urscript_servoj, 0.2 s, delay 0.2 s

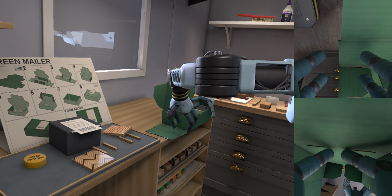R joints 59 55 -74 93 -58 50 13, 509 -110 914, 10 80 -59, -99 4 -13, 9, tips 19 -19 131, 19 5 128, -19 89 117, -19 -97 111. L joints 88 57 -97 108 -77 64 47, 454 142 927, 0 -41 -91, 100 0 0, 46, tips 18 31 131, 19 -31 131, -19 -31 131, -19 32 131. Torso joints 691. Base. Camera 74 956 1226, 56 -80 -22, -81 -59 8
servoj([1.0378, 0.9562, -1.2858, 1.6148, -1.0163, 0.8773, 0.2254]) # right
rq_move(235) # right
set_thumb([0.019, -0.019, 0.131]) # right
set_index([0.019, 0.005, 0.128]) # right
set_middle([-0.019, 0.089, 0.117]) # right
set_ring([-0.019, -0.097, 0.111]) # right
servoj([1.5438, 0.9881, -1.6963, 1.8839, -1.3464, 1.1092, 0.8163]) # left
rq_move(150) # left
set_thumb([0.018, 0.031, 0.131]) # left
set_index([0.019, -0.031, 0.131]) # left
set_middle([-0.019, -0.031, 0.131]) # left
set_ring([-0.019, 0.032, 0.131]) # left
set_torso([0.691])
set_base([0.000, 0.000, 0.0000])

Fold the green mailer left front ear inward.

servoj([1.0256, 0.9463, -1.2928, 1.5976, -1.0212, 0.8711, 0.2121]) # right
rq_move(207) # right
set_index([0.019, 0.018, 0.133]) # right
set_middle([-0.019, 0.088, 0.118]) # right
set_ring([-0.019, -0.096, 0.112]) # right
servoj([1.3375, 1.5322, -1.7160, 2.1611, -1.2802, 0.6676, 0.5260]) # left
set_index([0.019, -0.032, 0.131]) # left
set_ring([-0.019, 0.031, 0.131]) # left
set_base([0.000, 0.000, 0.0003])
